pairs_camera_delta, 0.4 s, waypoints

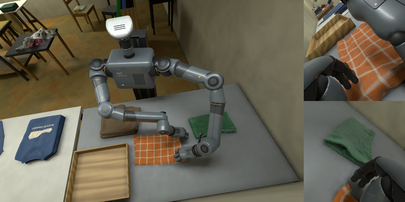R 187 242 981, 9 55 83, 99 -10 -5, 69, tips 17 4 123, 27 89 125, 6 89 125, -16 89 121. L 203 349 896, 8 57 82, 99 -10 -2, 54, tips 16 -12 123, 27 -82 124, 6 -82 124, -16 -82 121. Base. Camera 999, -10 -56 -82

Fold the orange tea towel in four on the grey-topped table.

R: position x=+1 y=-1 z=-1 grip=-2 thumb thumb_x=+0 thumb_y=+3 thumb_z=+0 index index_x=+0 index_y=+0 index_z=+0 middle middle_x=+0 middle_y=+0 middle_z=+0 ring ring_x=+0 ring_y=-3 ring_z=+0 | L: grip=-1 thumb thumb_x=+0 thumb_y=+0 thumb_z=+0 index index_x=+0 index_y=+1 index_z=+0 middle middle_x=+0 middle_y=+0 middle_z=+0 ring ring_x=+0 ring_y=+4 ring_z=+0 | base forward=+0 left=+0 turn_left=+0.0
